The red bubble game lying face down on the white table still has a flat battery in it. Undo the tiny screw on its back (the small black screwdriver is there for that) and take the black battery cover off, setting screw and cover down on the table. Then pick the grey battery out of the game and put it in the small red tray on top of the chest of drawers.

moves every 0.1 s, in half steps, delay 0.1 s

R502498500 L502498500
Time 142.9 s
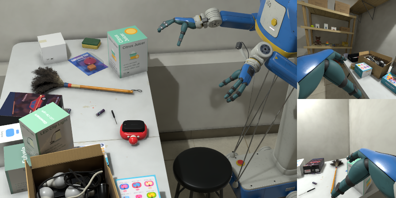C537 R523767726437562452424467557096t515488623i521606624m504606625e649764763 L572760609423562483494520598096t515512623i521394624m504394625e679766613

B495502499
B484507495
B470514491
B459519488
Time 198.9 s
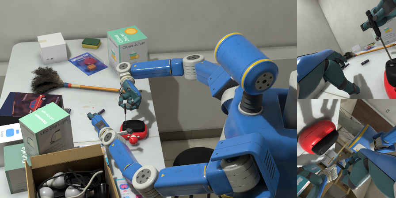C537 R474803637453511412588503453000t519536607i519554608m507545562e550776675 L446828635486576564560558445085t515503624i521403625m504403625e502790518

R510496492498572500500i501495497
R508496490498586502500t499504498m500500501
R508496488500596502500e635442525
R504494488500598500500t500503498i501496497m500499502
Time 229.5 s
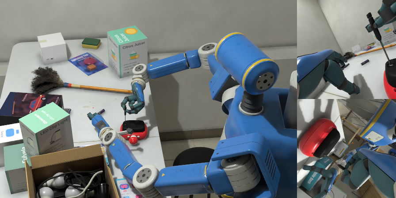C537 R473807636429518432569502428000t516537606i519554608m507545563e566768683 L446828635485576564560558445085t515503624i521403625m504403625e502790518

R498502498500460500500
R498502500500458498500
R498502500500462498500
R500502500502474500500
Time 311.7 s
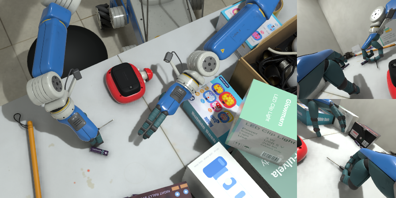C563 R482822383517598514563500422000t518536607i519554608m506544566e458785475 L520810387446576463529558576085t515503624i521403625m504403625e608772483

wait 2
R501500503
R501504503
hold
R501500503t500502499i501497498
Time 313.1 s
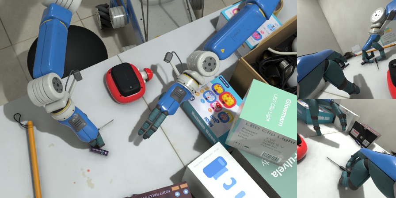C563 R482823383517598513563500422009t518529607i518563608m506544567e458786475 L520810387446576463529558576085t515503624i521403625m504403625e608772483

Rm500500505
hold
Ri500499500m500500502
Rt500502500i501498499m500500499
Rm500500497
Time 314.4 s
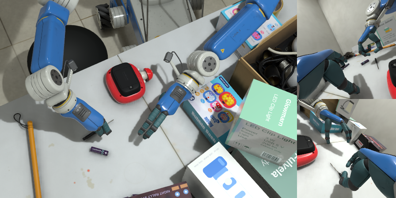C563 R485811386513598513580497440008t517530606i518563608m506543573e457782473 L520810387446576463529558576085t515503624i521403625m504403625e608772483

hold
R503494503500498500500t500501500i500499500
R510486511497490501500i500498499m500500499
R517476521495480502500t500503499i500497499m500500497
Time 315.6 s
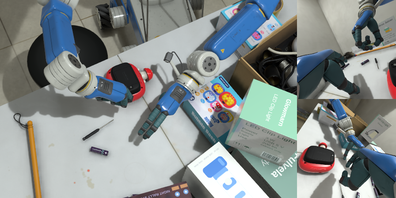C563 R497803401504600506599497488006t517532607i518562608m507544574e457781472 L520810387446576463529558576085t515503624i521403625m504403625e608772483

R540498547495462502500e488492501
R537498545495462502500e482486501
R535500544493464501500e485486500
R531502538495468502500e494492499
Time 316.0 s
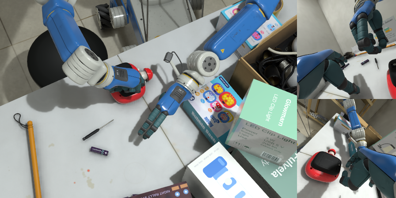C563 R505803409501600503599498514005t517532607i518562608m507544574e455781473 L520810387446576463529558576085t515503624i521403625m504403625e608772483

R522512525496476500500
R510518511497482501500
R503514503
R501504503
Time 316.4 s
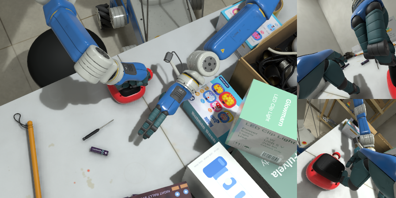C563 R508806413500600500595500530005t517532607i518562608m507544574e454780473 L520810387446576463529558576085t515503624i521403625m504403625e608772483

hold
hold
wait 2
R499504502
R499512502
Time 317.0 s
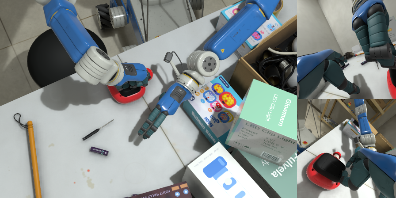C563 R508807413500600500595500530005t517532607i518562608m507544574e454780473 L520810387446576463529558576085t515503624i521403625m504403625e608772483

R501516503
R502514501
R502508501
hold
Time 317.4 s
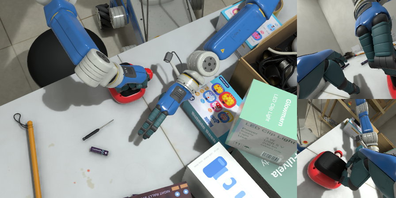C563 R508810413500600500595500530005t517532607i518562608m507544574e455781474 L520810387446576463529558576085t515503624i521403625m504403625e608772483

hold
Ri500501500
hold
Rt500505499i500495500
Rt500505500i500496501
Ri500496501
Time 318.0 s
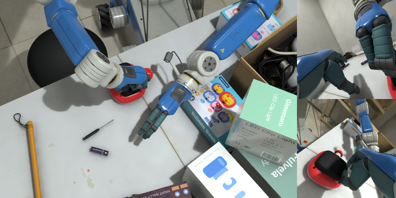C563 R508810413500600500595500530004t517533606i518561607m507544574e455781474 L520810387446576463529558576085t515503624i521403625m504403625e608772483

Ri500496500
Ri500495500
Rt500496500
Ri500496500
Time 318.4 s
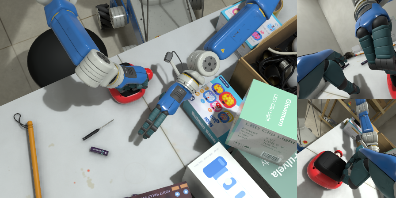C563 R508810413500600500595500530000t517538606i519555607m507544574e455781474 L520810387446576463529558576085t515503624i521403625m504403625e608772483

Rt500500499i500499500m500500499
Rt500504498i500499499m500500497
hold
Rt500503499i500499499m500500497
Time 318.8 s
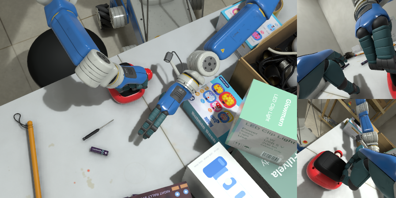C563 R508810413500600500595500530000t517536606i519553607m507544573e455781474 L520810387446576463529558576085t515503624i521403625m504403625e608772483

Rm500500497
Rm500500497
Ri500498500m500500497
Rm500500497
Rt501503499m500500497
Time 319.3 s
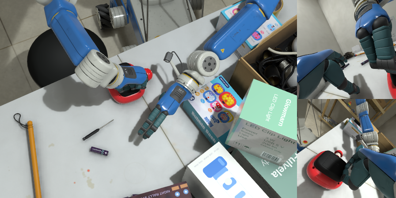C563 R508810413500600500595500530000t517537605i519553606m507544569e455781474 L520810387446576463529558576085t515503624i521403625m504403625e608772483

R501496503
R501494503m500501498
R501488503
R501482503
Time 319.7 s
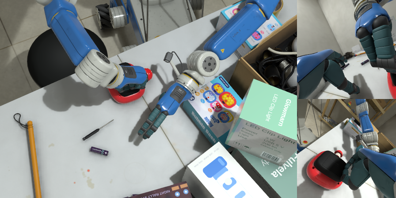C563 R508810413500600500595500530000t517537606i519553607m507544566e455781474 L520810387446576463529558576085t515503624i521403625m504403625e608772483

R501476503t500504499i500497499
R501476503
R501476503t500503499
R501476503t501504498i501496498
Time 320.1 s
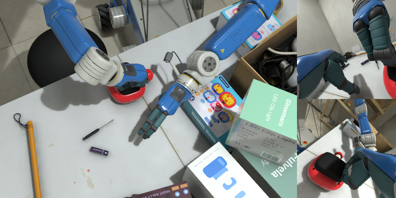C563 R508807413500600500595500530000t517538607i519553608m507545565e454780473 L520810387446576463529558576085t515503624i521403625m504403625e608772483

R501476503
R501478503e493484492
R501484503t500504498e492484494
hold
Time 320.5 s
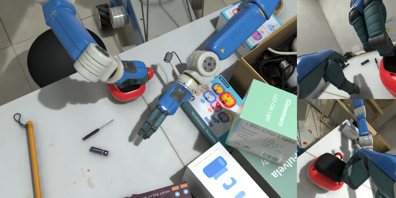C563 R508803413500600500595500530000t518538607i519553608m507545565e454779472 L520810387446576463529558576085t515503624i521403625m504403625e608772483

hold
hold
R501500503
R501506503
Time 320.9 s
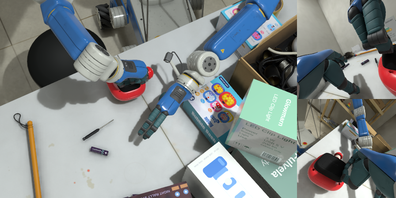C563 R508802413500600500595500530000t518538607i519553608m507545565e453777472 L520810387446576463529558576085t515503624i521403625m504403625e608772483

R501512503
R501514503
R501516503
R501516503
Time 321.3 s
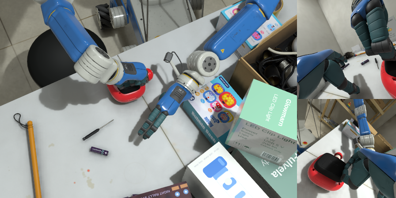C563 R508806413500600500595500530000t518538607i519553608m507545565e453778473 L520810387446576463529558576085t515503624i521403625m504403625e608772483

R502514501
R501510503
R501506503
R501504503
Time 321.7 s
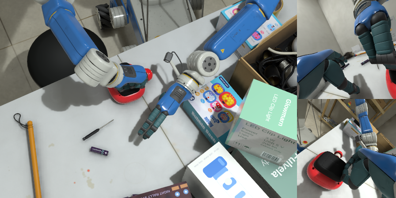C563 R508809413500600500595500530000t517538607i519553608m507545565e453780474 L520810387446576463529558576085t515503624i521403625m504403625e608772483

hold
R503500503
hold
R501498503
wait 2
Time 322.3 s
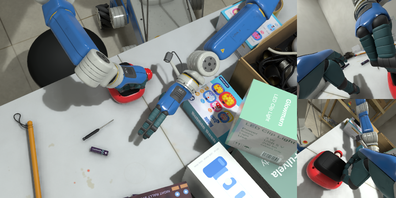C563 R508810413500600500595500530000t517538607i519553608m507545565e453780474 L520810387446576463529558576085t515503624i521403625m504403625e608772483

L501494503
R501500503 L501490503
Re504492502 L501484503e496486498
Re505486504 L501478503e494478499
Re505482504 L501472503e494472499
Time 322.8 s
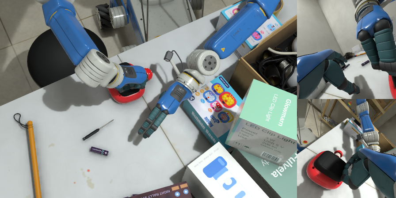C563 R508810413500600500595500530000t517538607i519553608m507545565e453780474 L520808387446576463529558576085t515503624i521403625m504403625e609771483

Re504480506 L501468503e496468500
Re506476507 L502462501e496464500
Re507472508 L502458501e496458500
Re508472506 L501456503e496456500
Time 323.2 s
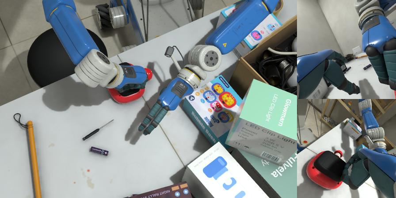C563 R508810413500600500595500530000t517538607i519553608m507545565e454775475 L520802387446576463529558576085t515503624i521403625m504403625e608765483

Re508470506 L501452503e496454498
Re508470506 L501452503e498454499
Re508470506 L501450503e498454499
Re509470504 L501454503e496456498
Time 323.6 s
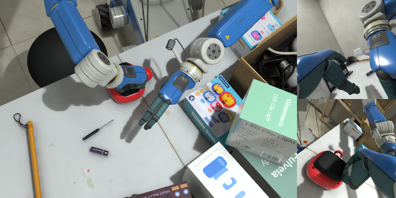C563 R508810413500600500595500530000t517538607i519553608m507545565e455769477 L520793387446576463529558576085t515503624i521403625m504403625e608756483

Re509470504 L501456503e496456500
Re512468503 L501460503e496458500
Re510472502 L501464503e496464500
Re508478501 L501468503e496470500
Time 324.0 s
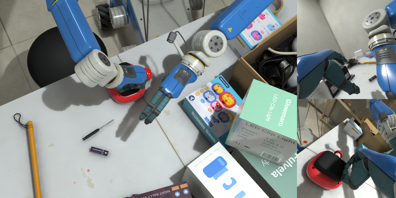C563 R508810413500600500595500530000t517538607i519553608m507545565e457763478 L520784387446576463529558576085t515503624i521403625m504403625e608747483

R501498503e506484501 L501474503e496476498
Re506488501 L501480503e496482498
L502488501
hold
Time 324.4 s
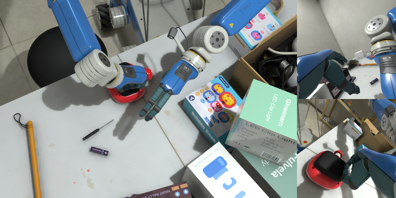C563 R508810413500600500595500530000t517538607i519553608m507545565e458759478 L520780387446576463529558576085t515503624i521403625m504403625e608742483

hold
hold
L522496525505496504500
L542498552509492509500
L562500572514490513500
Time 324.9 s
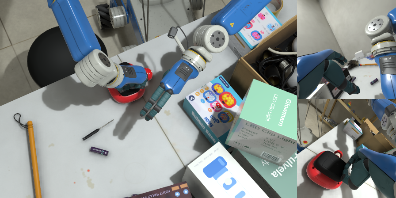C563 R508810413500600500595500531000t517538607i519553608m507545565e458759478 L521780388446576463528557577085t515503624i521403625m504403625e611743484

L567500580517488516500
L566504587519488517500
L558506592520486518500
L530506590521484521500e541550569
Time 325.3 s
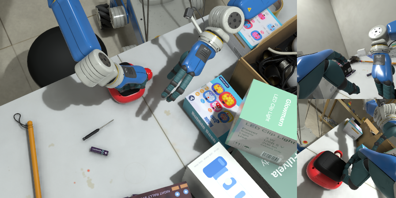C563 R508810413500600500595500530000t517538607i519553608m507545565e458759478 L534781404441574467515550585085t515503624i521403625m504403625e629753495

L504510589523482521500
L478512582525482522500
L465516578525482522500
L457516575524482524500
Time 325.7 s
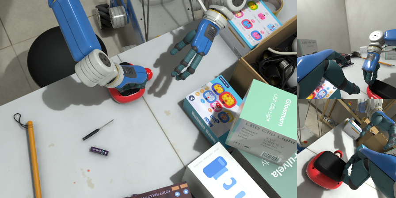C563 R508810413500600500595500530000t517538607i519553608m507545565e458759478 L536783422435570471498536593085t515503624i521403625m504403625e633765509

L454516574524482524500e447556564
L445520565525482522500
R500498500 L432528548523484521500
L418538522519486517500
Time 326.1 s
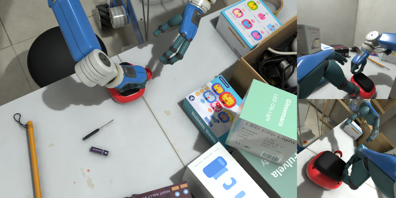C563 R508810413500600500595500530000t517538607i519553608m507545565e458759478 L526787436427564474481518597085t515503624i521403625m504403625e622777523

L411544497516488514500e404510505
L411544484513492510500e424490470
L423540481509494509500e448478450
L446530484505496504500e467480457
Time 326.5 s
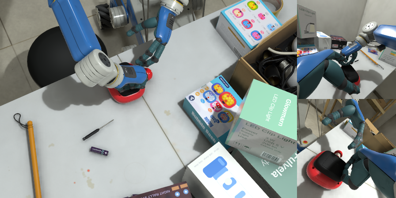C563 R508810413500600500595500530000t517538607i519553608m507545565e459759478 L508795438423559475472503596085t515503624i521403625m504403625e604780525

L469522491503496503500e480486471
L484518497e490490483
L492516499e495492487
L498510499
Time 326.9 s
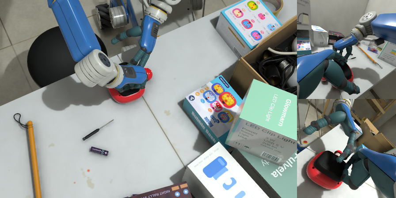C563 R508810413500600500595500530000t517538607i519553608m507545565e458759478 L500801435422557475469500595085t515503624i521403625m504403625e599777518

hold
L501498503
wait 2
L502500501
L502504501e505494489
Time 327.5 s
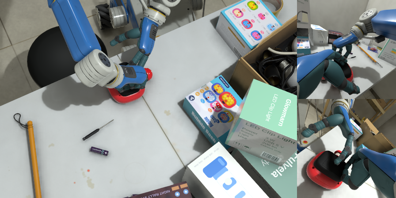C563 R508810413500600500595500530000t517538607i519553608m507545565e458759478 L499803435422557475469500595085t515503624i521403625m504403625e598776518

L502506501e507490484
L502506501e507490484
R501496503
R502494501
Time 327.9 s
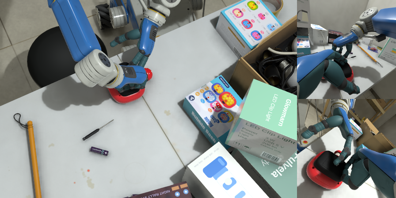C563 R508810413500600500595500530000t517538607i519553608m507545565e459759478 L499804435422557474469500595085t515503624i521403625m505403625e600775516

R502492501i501495497
R502488501
R501486503 Lm498499500
R501484503
